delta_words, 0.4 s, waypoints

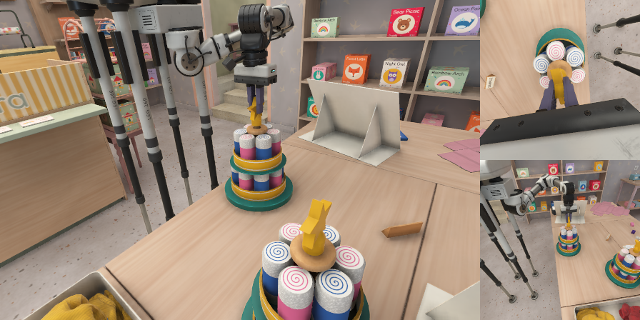R 32 226 707, 0 100 -1, -79 0 62, 14. Base. Camera 1274, -3 49 87, 100 6 0

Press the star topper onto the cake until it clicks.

R down 11 tipaway 0 close 14 B500500500
